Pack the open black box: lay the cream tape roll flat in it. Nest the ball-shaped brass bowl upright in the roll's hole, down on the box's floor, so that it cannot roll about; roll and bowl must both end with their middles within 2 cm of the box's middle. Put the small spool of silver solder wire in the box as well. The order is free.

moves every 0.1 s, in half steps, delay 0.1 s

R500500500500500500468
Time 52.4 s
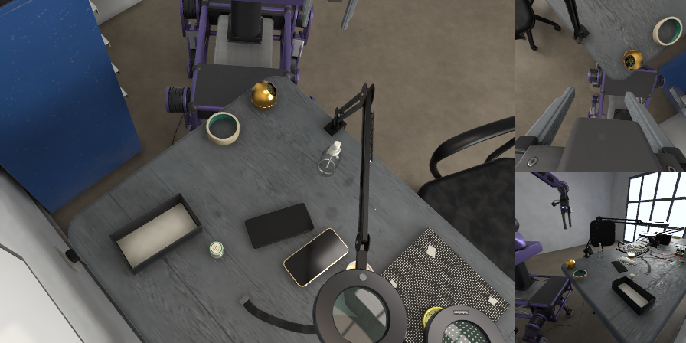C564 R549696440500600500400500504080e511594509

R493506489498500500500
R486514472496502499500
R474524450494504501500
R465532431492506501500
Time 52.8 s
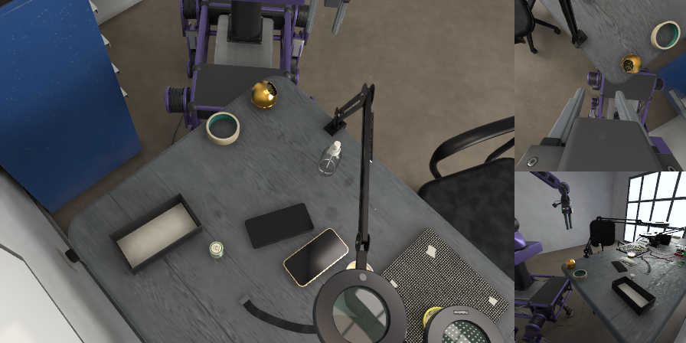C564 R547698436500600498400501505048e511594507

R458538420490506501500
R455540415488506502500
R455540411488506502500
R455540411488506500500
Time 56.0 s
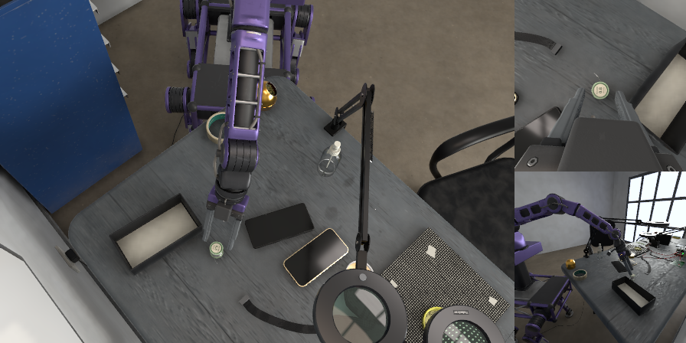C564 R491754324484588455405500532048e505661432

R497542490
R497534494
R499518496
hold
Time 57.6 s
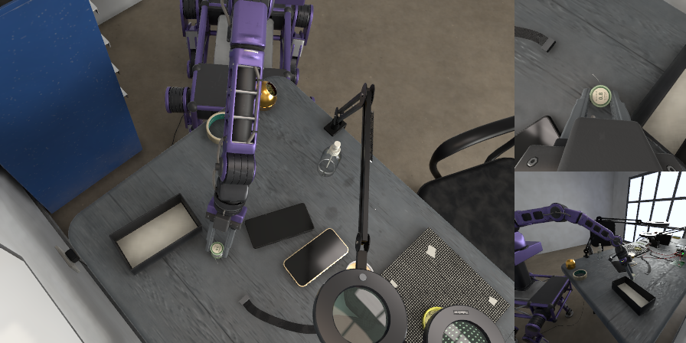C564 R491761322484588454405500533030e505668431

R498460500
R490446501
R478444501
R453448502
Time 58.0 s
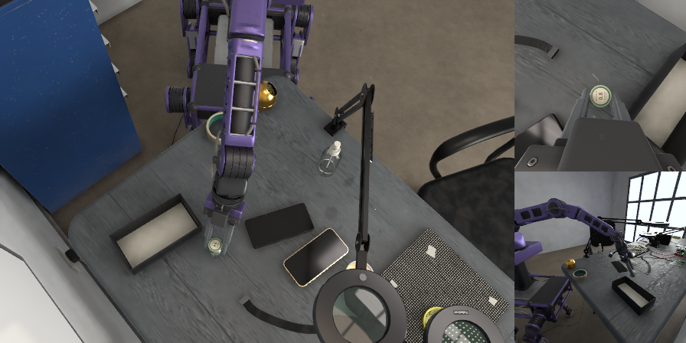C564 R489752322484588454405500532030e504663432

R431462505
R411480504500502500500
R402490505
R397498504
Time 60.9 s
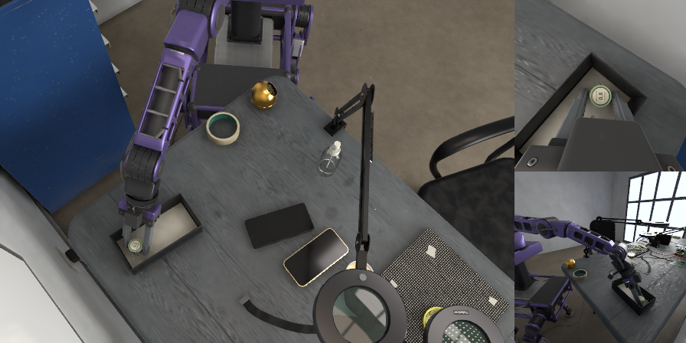C564 R444760322483588455406500534037e479684433

R502470502
R503450506
R504442513
R513448524500498500500
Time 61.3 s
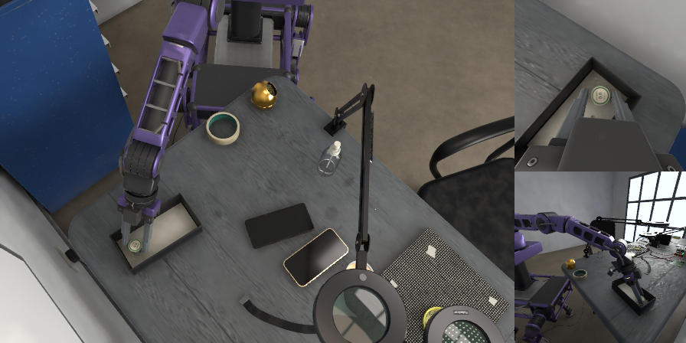C564 R444754323483587454406500534037e479676434

R527462540500496500500
R541478558502496500500
R551494573502494498500
R559504585502494498500
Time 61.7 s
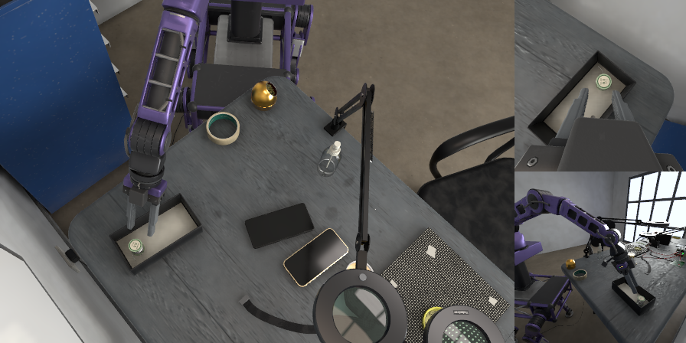C564 R451745333484587454405500531037e482648440

R561508587504494499500
R561508585504492499500
R557510584502492498500
R559510585502494498500
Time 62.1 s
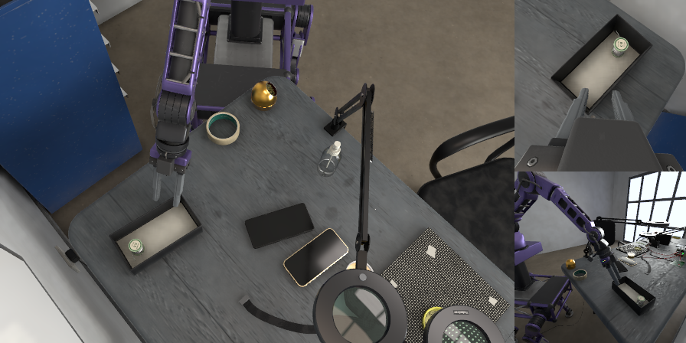C564 R463746350487588454404500527037e486635446

R561508585504494499500
R561508585504494501500
R559508585502494500500
R559508585502492498500
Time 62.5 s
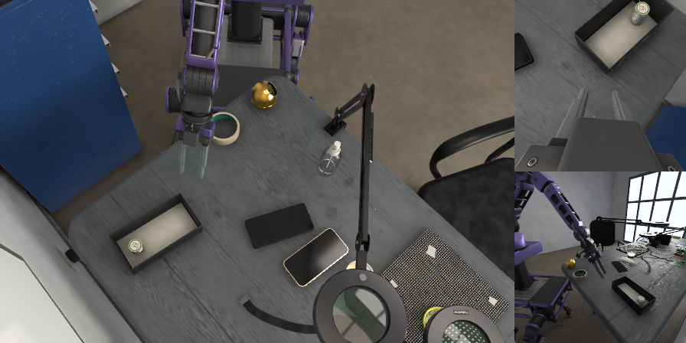C564 R477748371490589455402500522037e495622454

R561508585504492499500
R561508583504494501500
R561508585502494500500
R557506582502494498500
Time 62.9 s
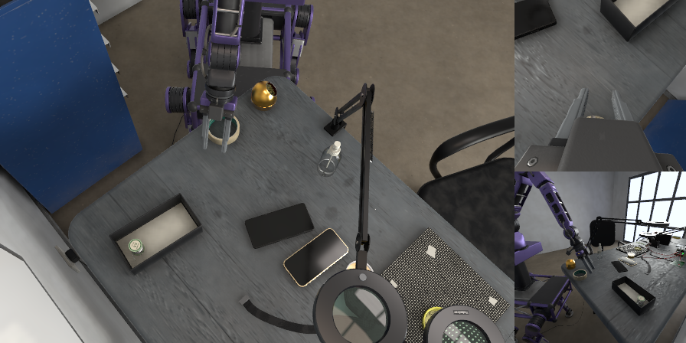C564 R491749390492589455401500517037e504615461

R555506574502494498500
R544506560502494500500
R534504547502496500500
R520502529
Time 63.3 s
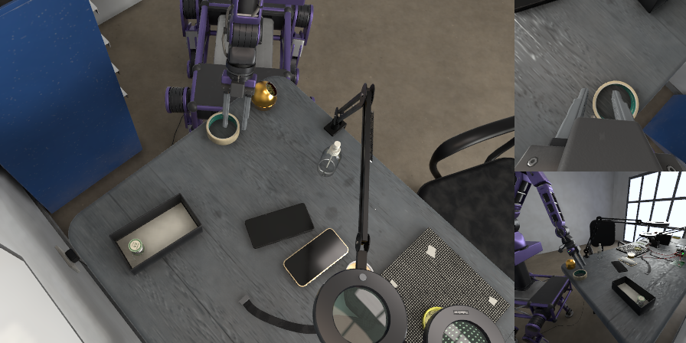C564 R501751405494590456401500512037e511611465

hold
hold
hold
hold
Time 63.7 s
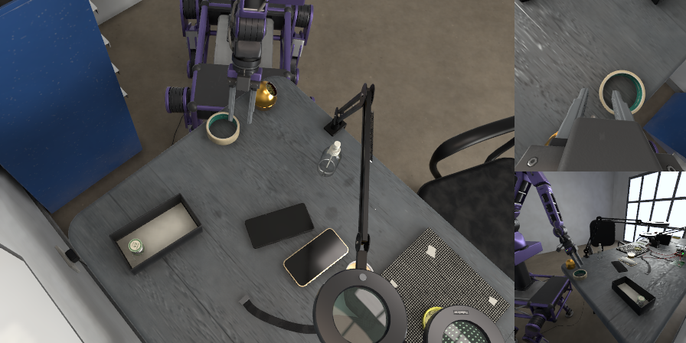C564 R503751407495590456401500512037e512611466

R499516496
R495530491
R495538489
R497536492
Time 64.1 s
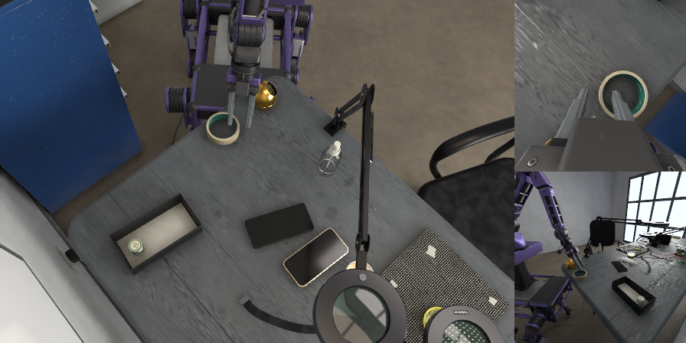C564 R502756406495590457401500512037e512615460

R499532492
R499528494
R498516498
hold
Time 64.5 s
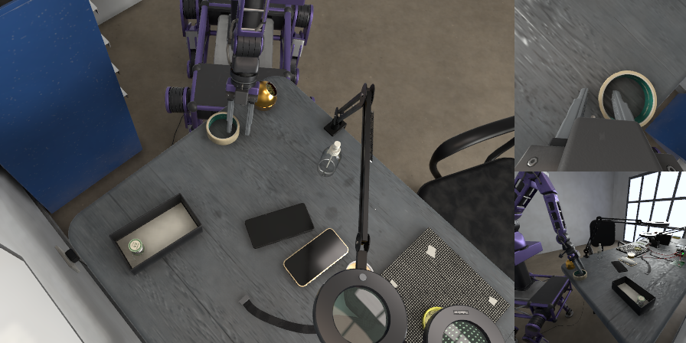C564 R502762405495590457401500512037e512620455

hold
hold
R500500500500498500463
hold
R500500500500500500500
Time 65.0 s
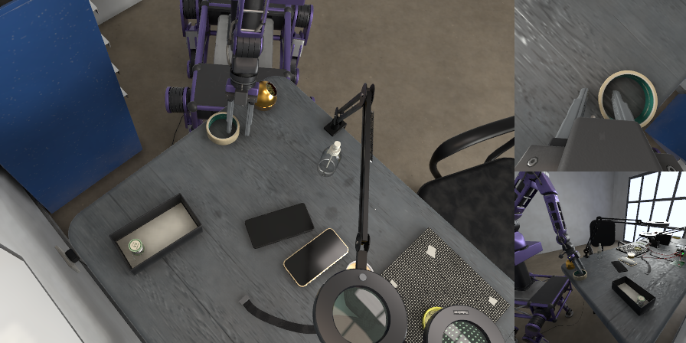C564 R502762405495590456401500511032e511620455

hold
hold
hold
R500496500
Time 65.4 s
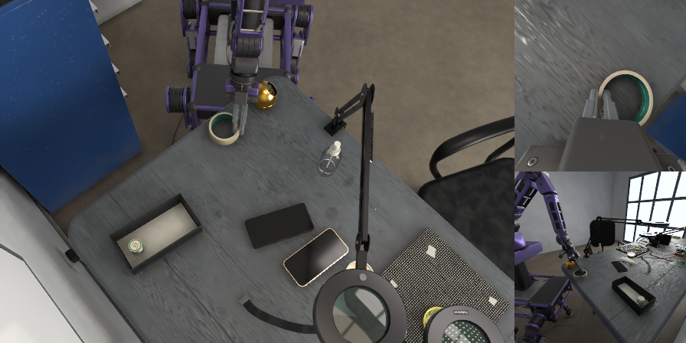C564 R502762405495590456401500511006e511620455

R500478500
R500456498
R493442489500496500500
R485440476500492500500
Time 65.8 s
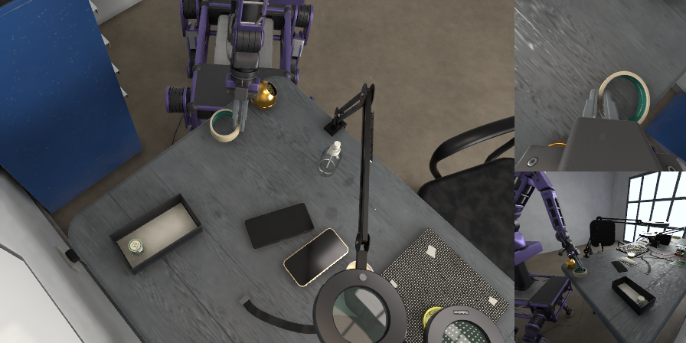C564 R501753404495590456401500510008e510614462

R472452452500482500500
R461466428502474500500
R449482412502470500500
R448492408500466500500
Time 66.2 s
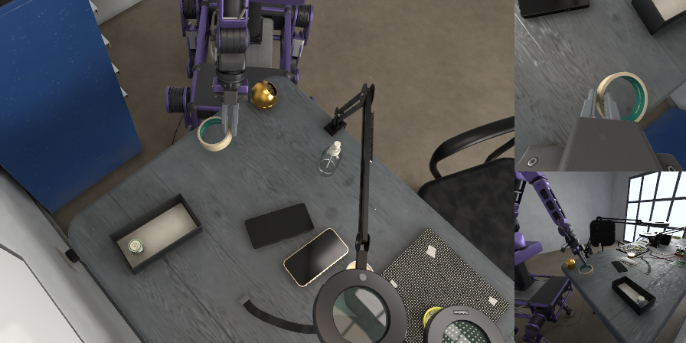C564 R494746389503590457400500493012e491614464

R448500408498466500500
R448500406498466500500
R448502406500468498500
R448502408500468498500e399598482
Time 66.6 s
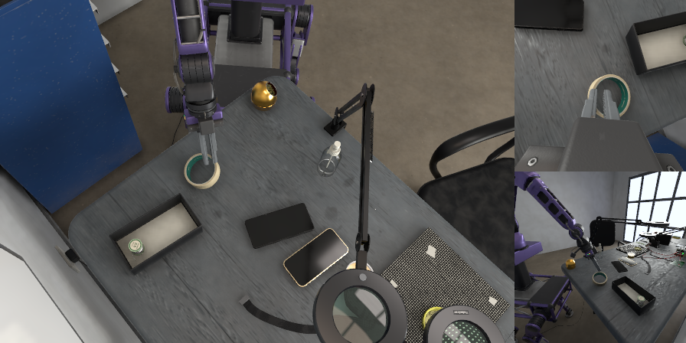C564 R484745371512590459404500470002e471624461

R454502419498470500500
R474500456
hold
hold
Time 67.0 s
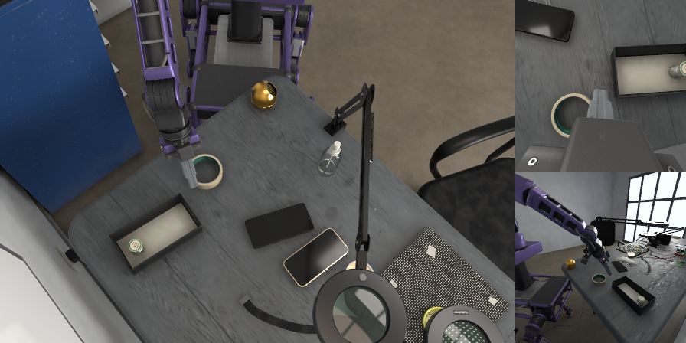C564 R477745358519590461411500455000e455642457

hold
R510504513502506500537
R525508528506512503500
R541510542509518505500
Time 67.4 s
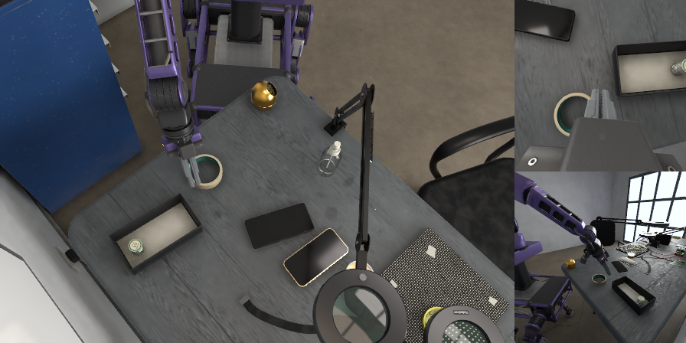C564 R479746361517591462409500459018e459638457

R548514551513522506500
R549516555514524504500
R543514552512522504500
R535512543510518503500
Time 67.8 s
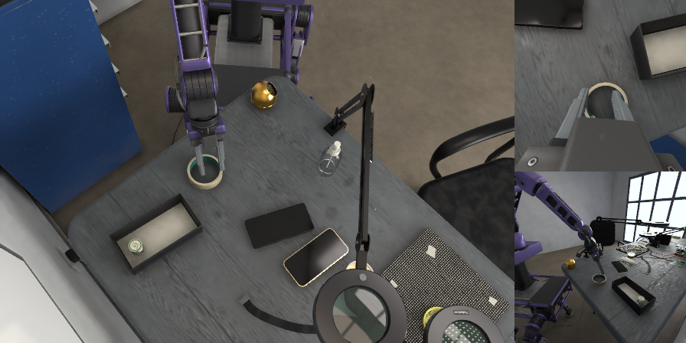C564 R489750373508594468403500475037e474628455

R527508528508512501500
R512504514
R505502507502502500500
hold
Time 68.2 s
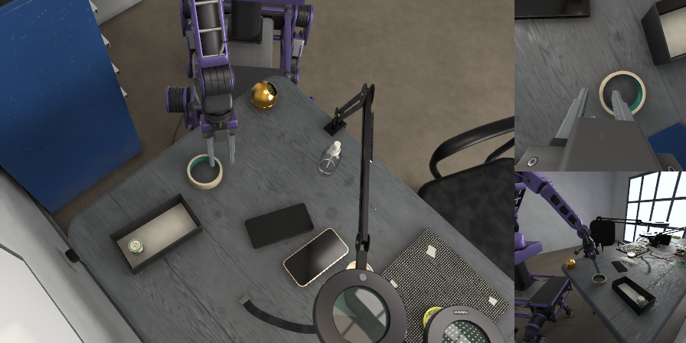C564 R493751377506595471402500481037e479626455

hold
R498514498
R496530497
R498540498
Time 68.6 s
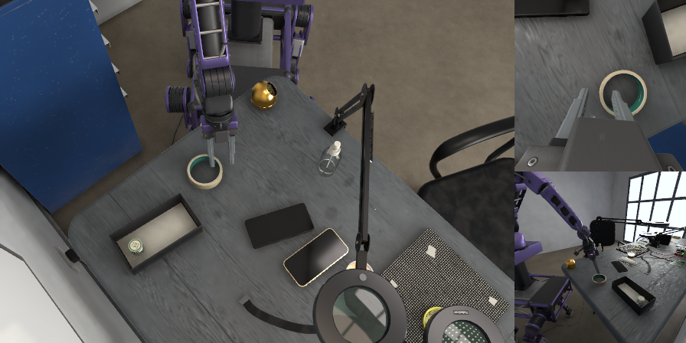C564 R492754377506596471402500481037e479628453

R501538496
R501534496
R499526496
R500516498
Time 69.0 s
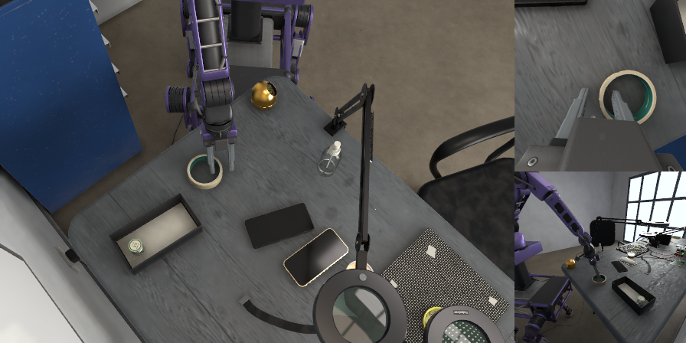C564 R493761376506596471402500481037e480632450

hold
hold
hold
R500500500500500500463
hold
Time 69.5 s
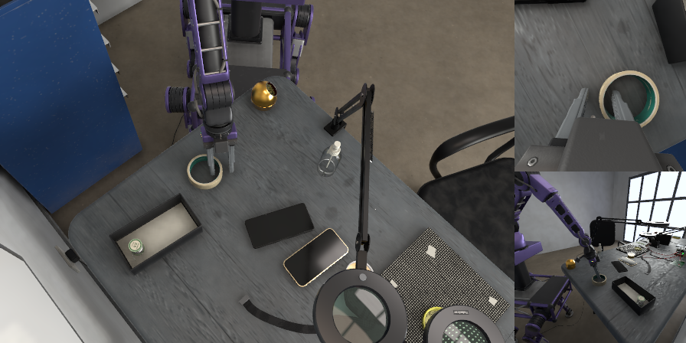C564 R493762376506596471402500481033e480633449

hold
hold
hold
hold
